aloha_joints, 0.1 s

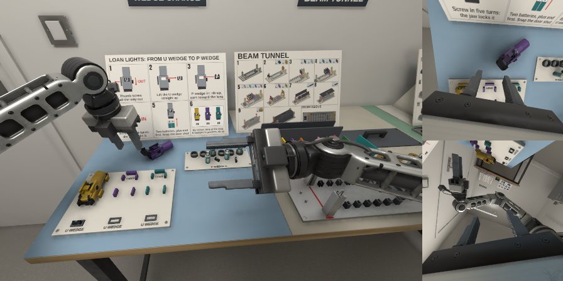R joints 59 64 -74 123 -13 31 50, 356 -40 173, 3 100 0, -82 2 -57, 60. L joints 77 35 -64 85 73 -95 32, 550 177 85, 20 -9 -98, -21 -98 5, 46. Torso joints 368. Base. Camera 127 -9 396, 80 -9 -59, -11 -99 0
[1.338, 0.615, -1.124, 1.479, 1.266, -1.650, 0.567, 0.42, 1.038, 1.115, -1.287, 2.152, -0.230, 0.534, 0.879, 0.54, 0.368, 0.000, 0.000, 0.000]

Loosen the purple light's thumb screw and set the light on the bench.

[1.387, 0.442, -1.166, 1.230, 1.276, -1.615, 0.225, 0.42, 1.038, 1.115, -1.286, 2.152, -0.230, 0.535, 0.878, 0.54, 0.368, 0.000, 0.000, 0.000]
